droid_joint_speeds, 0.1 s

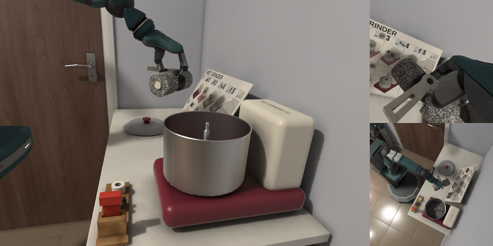R joints -3 5 99 32 22, 620 58 1057, 14 23 -96, 97 -24 8, 24, tips 16 26 125, 21 68 126, 4 62 125. Torso joints 477. Base. Camera 556 -629 1149, 15 93 -33, 99 -14 4

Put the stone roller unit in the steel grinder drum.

[0.39, 0.14, -0.18, -0.01, 0.01, 0.91, 0.000, 0.000, 0.000, 0.000, 0.000, 0.000, 0.000, 0.000, 0.000, 0.000, 0.000, 0.000, 0.00]
